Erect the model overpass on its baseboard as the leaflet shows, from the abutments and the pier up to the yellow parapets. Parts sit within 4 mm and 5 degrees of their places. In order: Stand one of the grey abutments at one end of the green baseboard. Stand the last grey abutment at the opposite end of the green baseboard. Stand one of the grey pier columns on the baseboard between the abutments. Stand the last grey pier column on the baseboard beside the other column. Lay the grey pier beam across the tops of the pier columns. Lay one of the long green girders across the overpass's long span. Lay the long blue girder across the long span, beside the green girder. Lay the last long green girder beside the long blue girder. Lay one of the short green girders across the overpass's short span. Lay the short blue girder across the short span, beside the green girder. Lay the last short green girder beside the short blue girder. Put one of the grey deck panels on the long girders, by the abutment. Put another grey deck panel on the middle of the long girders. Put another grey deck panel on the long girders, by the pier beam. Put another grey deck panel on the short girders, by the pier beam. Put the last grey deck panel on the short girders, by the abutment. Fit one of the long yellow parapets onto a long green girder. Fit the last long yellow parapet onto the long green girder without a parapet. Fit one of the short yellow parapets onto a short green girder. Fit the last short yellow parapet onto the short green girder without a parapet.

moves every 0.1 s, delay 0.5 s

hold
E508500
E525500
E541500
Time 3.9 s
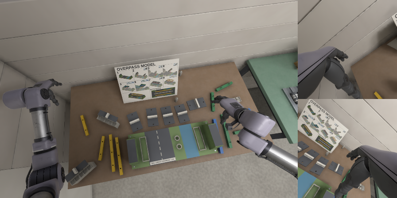C569 R585671297500600500483500598096t515488623i526605624m505606625r484606622l460602603e636601209 L373671323500600500517500402096t515512623i526395624m505394625r484394622l460398603e407639226 E490569

E541500
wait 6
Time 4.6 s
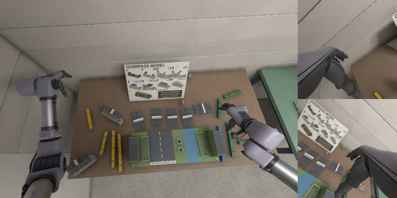C569 R591671288500600500493500600096t515488623i526605624m505606625r484606622l460602603e632601194 L383671336500600500507500400096t515512623i526395624m505394625r484394622l460398603e407639236 E497569

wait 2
Rr501494501l500499500
Rr503467498l504483506
Rr505439474l510452499
Rr504444453l513438474
Rr502468449l508455454
Rr500492468l503482458
hold
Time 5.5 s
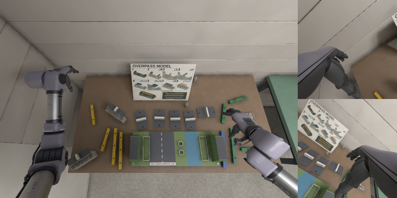C569 R601669279500600500500500600096t515488623i526605624m505606625r484605622l460602603e636599183 L397669341500600500500500400096t515512623i526395624m505394625r484394622l460398603e414637240 E500569

Rr500500496l500500493
hold
Rr500500499l500500499 Lr501507501l500501500
Lr503533498l504518506
Lr505561474l510548499
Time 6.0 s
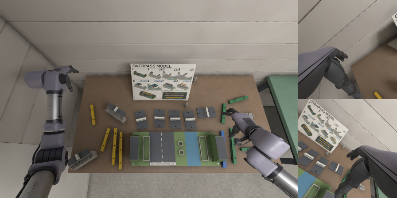C569 R601669279500600500500500600096t515488623i526605624m505606625r489540570l473537567e636599183 L397669341500600500500500400096t515512623i526395624m505394625r484394622l460398603e414637240 E500569

Lr504556453l512562474
Lr502532449l508544454
Lr500509471l503518458
hold
Lr500500495l500500493
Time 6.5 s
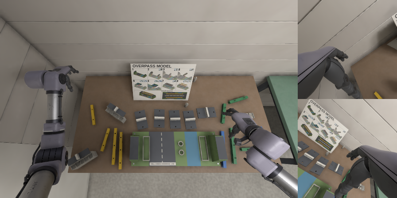C569 R601669279500600500500500600096t515488623i526605624m505606625r489540566l473537560e636599183 L397669341500600500500500400096t515512623i526395624m505394625r486414622l462408607e414637240 E500569

R498502500501500500500t500503501i500497501m500497500
R492508501502500500500t500506501i499494501m500493500
R483513502503501501500t500509501i499491501m500490500
R476517503502501500500t500511501i499490500m500489500
R473519504501500498500t500511500i499490500m500489500
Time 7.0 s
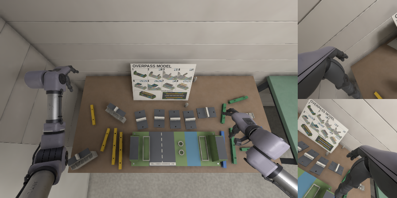C569 R601669279500600500500500600096t515488623i526605624m505606625r489540566l473537560e636599183 L397669341500600500500500400096t515512623i526395624m505394625r489461570l473463561e414637240 E500569

R473518503499500499500t500511500i499490500m500489500
R476516501497500500500t500511500i499489500m500489500
R485511500497499500500t500511500i499489500m500489500
R493505500t500511500i499490500m500489500
Rt500501500i500500499m500499500
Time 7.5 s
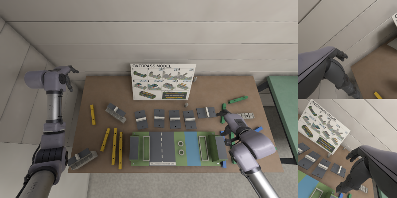C569 R587677282500600503501497600081t515499625i525594626m505595625r489540566l473537560e607627176 L390671343500600500500500400096t515512623i526395624m505394625r489460566l473463560e407639242 E500569

Rt500511499i500495499m500494499r500500498l500500498
Rt500499500i500497500m500498500r500500499l500500499
Rt500503500m500496500r500500501
Rt500505499i500497500m500497500r500500501
R500503500t501520496i499492499m500492498r500500498l500501499 L500503500
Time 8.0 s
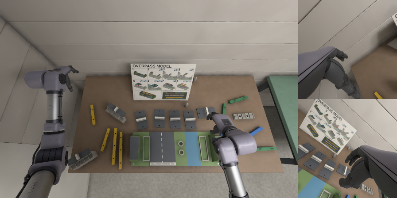C569 R585681281500600500500500600048t515515625i523578626m505578625r489540566l473537560e588643176 L397669341500600500500500400096t515512623i526395624m505394625r489460566l473463560e414637240 E500569

R500510500t500501500i500499500m500499500r500500499l500500501e501509500 L500510500e500509500
R500518500r500500501e501518500 L500518500e500518500
R500524499m500504501r500500502e500523500 L500524499e500523500
R500524500i500502500r500500501e499522500 L500524500e501522500
R500523500e500522500 L500523500e500522500
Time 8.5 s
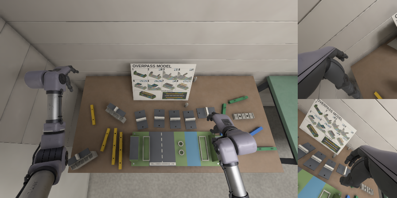C569 R585681281500600500500500600039t515520624i523574625m505574625r489540566l473537559e588643176 L397669341500600500500500400096t515512623i526395624m505394625r489460566l473463560e414637240 E500569

R500516500e503520501 L500516500e499520501
R500508500e503512501 L500508500e499512501
hold
hold
hold
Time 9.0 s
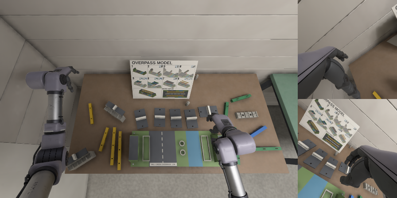C567 R581680289500600500500500600039t515520624i523574625m505574625r489540566l473537560e583639184 L392668349500600500500500400096t515512623i526395624m505394625r489460566l473463560e410634248 E500569

hold
L504502490t500499500i500501500m500501500
L509504478t500496501i500504501m500505500
L513508466t500492501i499508501m500508500
L516510459t500490501i499510501m500511500
L518511454t500489500i499511500m500511500
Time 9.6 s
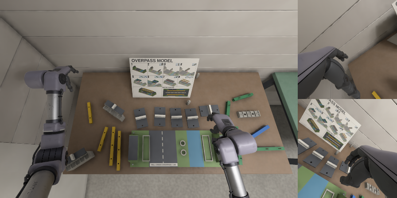C569 R583681283500600500500500600040t515520624i523574625m505574625r489540566l473537560e586642178 L395669344500600500500500400096t515512623i526395624m505394625r489460566l473463560e411637243 E500569

L518510453t500489500i499510500m500511500
L518510453t500489500i499510500m500511500
L518510453t500489500i499510500m500511500
L519511453t500489500i499511500m500511500
L518510454t500494500i499506500m500507500
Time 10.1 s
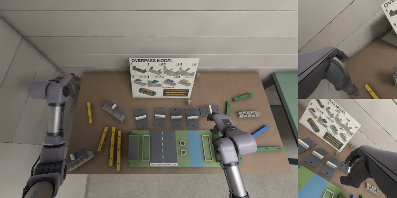C569 R583681283500600500500500600040t515520624i523574625m505574625r489540566l473537560e586642178 L400671331500600500500500400087t515505624i525403626m505402625r489460566l473463560e410642229 E500569

L518510454t500490499i500504499m500504499r500500499l500499499
L518510455t500501500i500502500m500501500r500499500l500499500
L514508464t500499500i500504500m500503500r500500501
L510506473t500499500i500501500m500501500r500500501
L505503486t501483497i499508498m500508498r500500498l500500498
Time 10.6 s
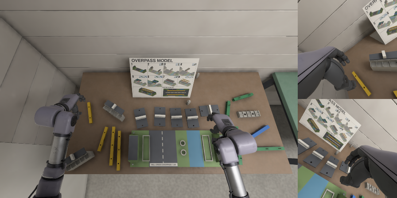C569 R583681283500600500500500600040t515520624i523574625m505574625r489540566l473537560e586642178 L409677306500600501500501400054t515488624i524419626m505419625r489460566l473463560e409645202 E500569

L502501496t500499500i500501500m500501500r500500499l500501500
Lt500500501
Lt499507501m500498501r500500501
B500500501
Lt500501500 B496503508
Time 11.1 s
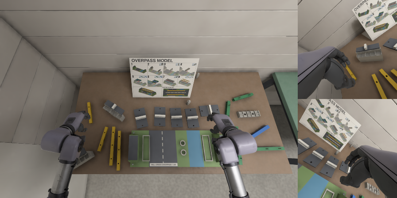C569 R583680284500600500500500600040t515520624i523574625m505574625r489540566l473537560e586641179 L417680285500600500500500400044t515484624i523425625m505424625r489460566l473462560e414642180 E500569

B489507520
B481513535
B474517549
B469520559
B465522567
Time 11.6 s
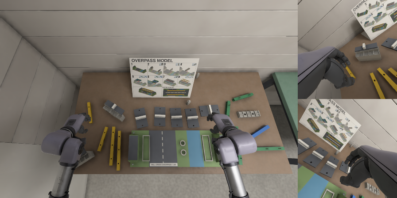C569 R583681283500600500500500600040t515520624i523574625m505574625r489540566l473537560e586642178 L418681284500600500500500400040t515481624i523426625m505426625r489460566l473463559e415642179 E500569

B461524572
B461524572
B462523571
B466521565
B469520559
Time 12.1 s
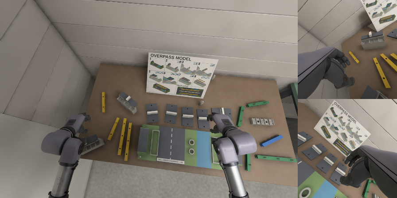C569 R579682283500600500498500600040t515519624i523574625m505574625r489540566l473537560e583644178 L413683280500600500502500400040t515481624i523426625m505426625r489460566l473463559e412644175 E500569

B475516547
B483511533
B491506519
hold
hold
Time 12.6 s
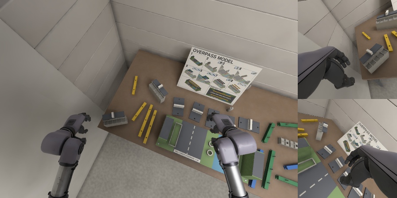C569 R579682288501600500496500600040t515519624i523574625m505574625r489540566l473537560e585643183 L413682282500600500504500400040t515481624i523426625m505426625r489460566l473463559e414643176 E500569

hold
hold
hold
hold
R495502511500498500500t500502500i500499500m500499500
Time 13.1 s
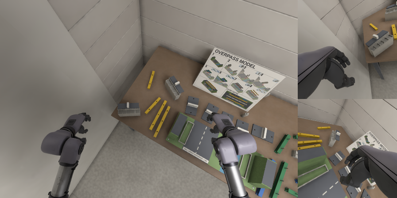C569 R585684286500600500501500600040t515519624i523574625m505574625r489540566l473537560e587645181 L420685287500600500499500400040t515481624i523426625m505426625r489460566l473463559e417645182 E500569

R489504523500496500500t500505500i500495500m500495500
R482507536500494500500
R478508544500492500500t500509498i500496499m500496499r500500499l500500499
R476508548500491500500t500501500i500499500m500499500r500500499l500501500
R476508548500491500500t500505499i500497499m500497499
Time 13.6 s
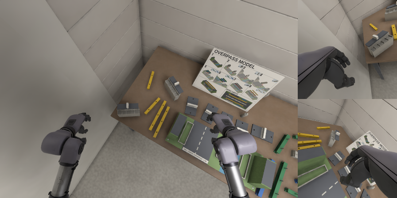C568 R585684286500600500500500600040t515519624i523574625m505574625r489540566l473537560e588645181 L420685287500600500499500400040t515481624i523426625m505426625r489460566l473463559e417645182 E500569

R476509549500491500500t501511497i499494499m500494498r500500497l500500498
R476509548500491500500t500499500i500501500m500500501r500500501l500499500
R477508547501491500500t500495501i500503501m500503501
R477508547501491500500l500500501
R476509547501492500500
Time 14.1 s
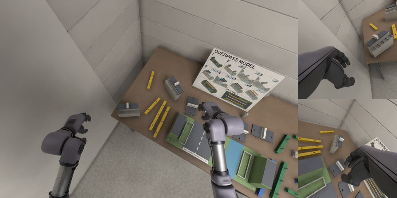C568 R578687302500600500490500600028t515527624i522569625m505569625r489540566l473537559e571654202 L420685287500600500500500400040t515481624i523426625m505426625r489460566l473463559e417646182 E500569

R476509548501492500500
R477509547500491500500
R479508546500492500500
R482506538501494500500
R486505528501495500500
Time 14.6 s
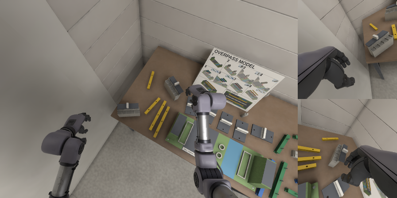C568 R564693331500600500471500596028t515526624i523570625m505569625r489540566l473537559e559653230 L420685287500600500499500400040t515481624i523426625m505426625r489460566l473463559e417646182 E500569

R493504515
hold
hold
hold
hold
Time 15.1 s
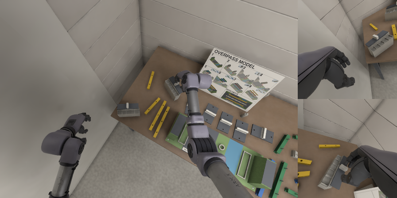C568 R552697356500600499457500590030t515525624i523570625m505570625r489540566l473537559e553641256 L420685287500600500499500400040t515481624i523426625m505426625r489460566l473463559e417646182 E500569

hold
hold
hold
R501500501
hold
hold
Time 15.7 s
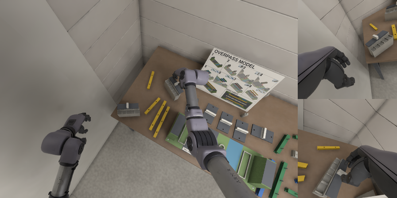C568 R550698359500600500455500589030t515525624i523570625m505570625r489540566l473537559e553638260 L420685287500600500499500400040t515481624i523426625m505426625r489460566l473463559e417645182 E500569

hold
R500507500500499499500t500501500i500499500m500499500
R500514500t500504500i500495500m500496500
R500516500
R501514499t500504500i500495500m500496500
R501512500t500503500i500495500m500496500
R500510500t500503500i500495500m500496500
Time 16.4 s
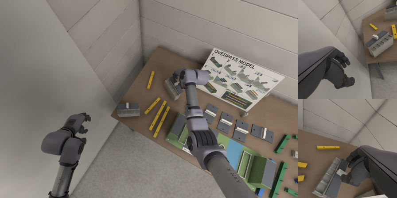C568 R550698360500600500455500589030t515525624i523570625m505570625r489540566l473537559e553638260 L420685287500600500499500400040t515481624i523426625m505426625r489460566l473463559e417645182 E500569

R500505500t500503500i500495500m500496500
Rt500503500i500495500m500495500
Rt500503500i500499500m500495500
Rt500503500i500500499m500498500
Rt500504500m500501500
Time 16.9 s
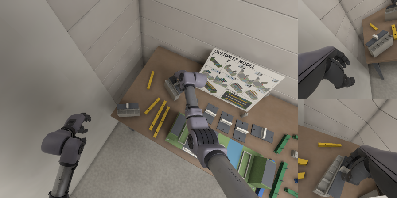C568 R550706360501600500454500589020t515529624i522564625m505565625r489540566l473537559e553637262 L420685287500600500499500400040t515481624i523426625m505426625r489460566l473463559e417645182 E500569

Ri500501500
R500499500t500504500
R500497500t500506498i500497499m500495498r500500499
R500487500t502520492i499490496m500488495r500500497l500500498
R501475498t504532483i499483493m500482491
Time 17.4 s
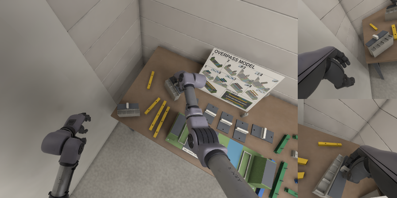C568 R550707360501600500455500589011t515534624i522560625m505560626r489540566l473537559e553637262 L420685287500600500499500400040t515481624i523426625m505426625r489460566l473463559e417645182 E500569

R508466489501502500500t505534481i499482492m500481490r500500497l500500497
R516461477500504501500t504534482i498481493r500500497
R523474464499507501500l500500498
R530486458500510501500r500500497l500500498
R532495454500511501500i499482492r500500497l500500498
R532497453499511502500
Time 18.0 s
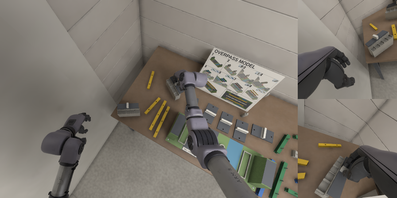C569 R550704359500600500455500589007t515538624i522560625m505559625r489540565l473538558e553638260 L420685287500600500499500400040t515481624i523426625m505426625r489460566l473463559e417645182 E500569

R531498453499511502500r500501497l500501498
R532498454500511501500
R531498455500511501500
R532498453500511502500r500501499l500501498
R532498453500510502500
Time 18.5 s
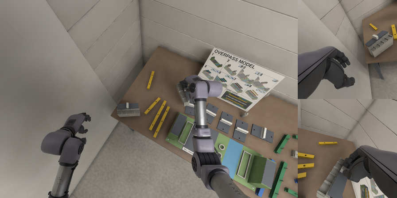C568 R563690340500600501468499595006t515538623i522559625m505558625r489540560l473538555e559650239 L420685287500600500499500400040t515481624i523426625m505426625r489460566l473463559e416645182 E500569

R532498453500511501500
R531498455500511501500r500501499l500501499
R531498455500511502500
R532498453500511502500
R531498453500510501500
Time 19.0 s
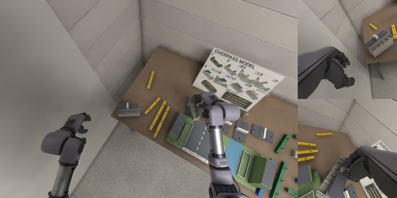C568 R579690315497600502488498599006t515538623i522559625m505558625r488541557l473539552e575654211 L420685287500600500499500400040t515481624i523426625m505426625r489460566l473463559e416645182 E500569

R531500453500511501500
R530503456501511501500
R522508466501509502500
R513512478500506502500
R506509490500504501500
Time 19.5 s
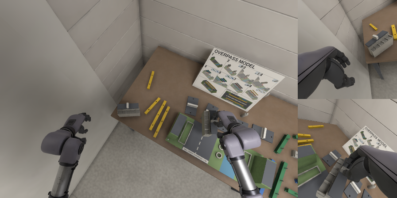C568 R594689292495600503507497600006t515538623i522559625m505558625r488543556l472540551e601639182 L420685287500600500499500400040t515481624i523426625m505426625r489460566l473463559e416645182 E500569

R502503497
hold
hold
hold
B500496495
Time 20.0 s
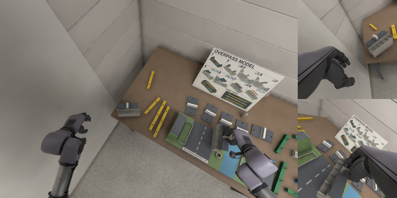C569 R608693269494600505525497597006t515538623i522559625m505558625r488543555l472540551e620614169 L420685287500600500499500400040t515481624i523426625m505426625r489460566l473463559e416645182 E500569

B498484482
Rt506534482m500483491 B494469464
B491456449
B489450441
B490450441
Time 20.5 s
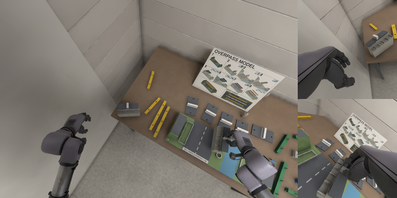C568 R609694268494600505526497596006t515538623i522559625m505558625r488543555l472540551e619615168 L420685287500600500499500400040t515481624i523426625m505426625r489460566l473463559e417645182 E500569

B491455446
B494468461
B496484480
hold
hold
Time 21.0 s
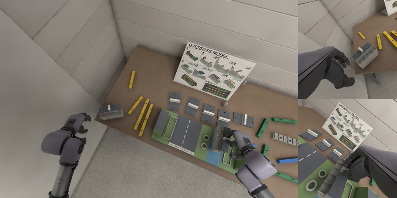C569 R609686263494600505527497596006t515538624i522559625m505558625r488543555l472540551e619607163 L420677283500600500499500400040t515481624i523426625m505426625r489460566l473463559e416638178 E500569

hold
hold
hold
hold
R500501501502499504500
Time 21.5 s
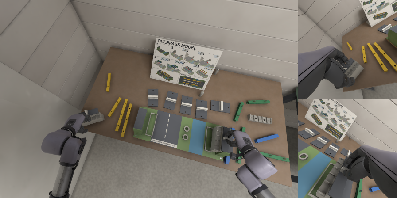C568 R606688270494600505525497597006t515538624i522559625m505558625r488543555l472540551e618609170 L417679286500600500501500400040t515481624i523426625m505426625r489460566l473463559e416640181 E500569

R499505501503497507500
R499506501503496508500
R499506501503497508500
R500503501503498505500
R500500501
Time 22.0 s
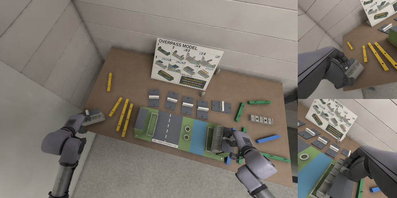C568 R607689270494600505525497597006t515538624i522559625m505558625r488543555l472540551e618609170 L418679286500600500501500400040t515481624i523426625m505426625r489460566l473463559e415640181 E500569

R499499501500500501500
hold
hold
hold
hold
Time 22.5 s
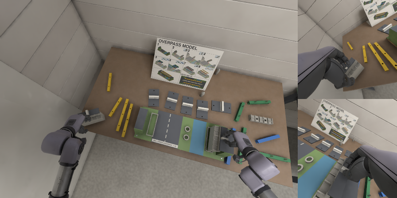C568 R606692270482598509521495598006t515538624i522559625m505558625r488543555l472540551e620608170 L418679286500600500501500400040t515481624i523426625m505426625r489460566l473463559e415640181 E500569

hold
hold
R499499501
hold
hold
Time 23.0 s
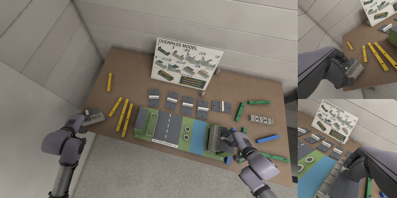C568 R605692270481598509521495598006t515538624i522559625m505558625r488543555l472540551e620608170 L418679286500600500501500400040t515481624i523426625m505426625r489460566l473463559e415640181 E500569

R500499500
hold
hold
R501502500500499503500
R502505500501498505500
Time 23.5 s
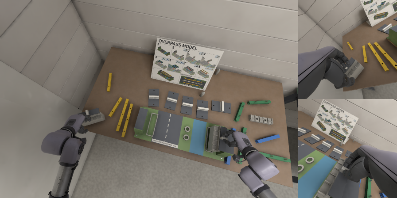C568 R605692270481598509520495598006t515538624i522559625m505558625r488543555l472540551e619609170 L418679286500600500501500400040t515481624i523426625m505426625r489460566l473463559e415640181 E500569

R502507500
R501508500
R500508500500500501500
R501507501
R501504501
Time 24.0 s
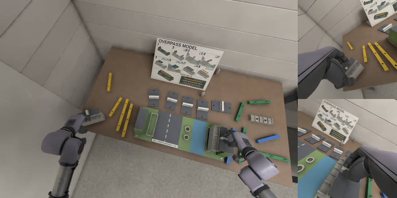C568 R605692270481598509520495598006t515538624i522559625m505558625r488543555l472540551e619609170 L418679286500600500501500400040t515481624i523426625m505426625r489460566l473463559e415640181 E500569

hold
hold
hold
hold
R500502500500500500500t502518493i499490497m500492497 L498501503500505500500t500497500i500504500m500503500
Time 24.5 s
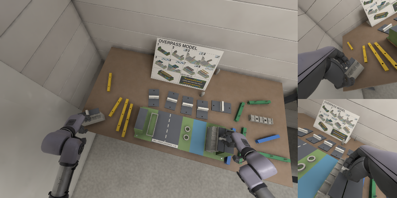C568 R605697270476597509519495598006t515538624i522559625m505558625r488543555l472540551e616613170 L418679286500600500501500400040t515481624i523426625m505426625r489460566l473463559e416640181 E500569

Rt500499500i500499500m500499500 L496503506500510500500i500502500m500501500
R499502500i500501500m500501500 L494505509500514500500t501484497i499508498m500507498r500500498l500499498
R500503499 L494506511500516500500t500499500i500502500m500502500r500500501l500499500
R500502499t500500499i500501500m500501500 L493506511500518500500t500497500i500502500r500500501
Ri500501500m500501500 L493506511500518500500t501489497i499507499m500506499r500500499l500500499
Rt500495500i500505500m500505500r500500501 L493506511500519500500t500501500i500500501m500500501r500501500l500500501
R500498500t500491501i501508500m500508500r500498505l500499504 L493506512500518499500t499504501i500498501r500501500
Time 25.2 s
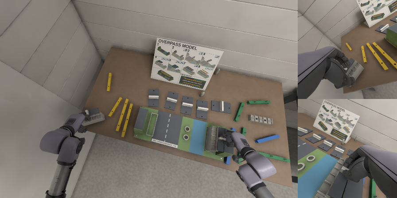C568 R606697270476597510519495598006t515538624i522560625m505558625r488543555l472540551e616613170 L417680287500600500496500400037t515480624i523428625m505427625r489460566l473463559e411639182 E500569

R500491500t500492501r500499505l501498506 L493506511500518499500t499509502r500500501
R498483502499499499500i500502500m500503500r500499505l501498507 L493506511500518500500i500498500
R489477509498497496500t500499500i500498500m500499500r500499506 L494507512500518500500
R478474517498495493500l500500503 L493506512500518500500
R469473522497493491500r500499504l500500502 L492506512500518500500
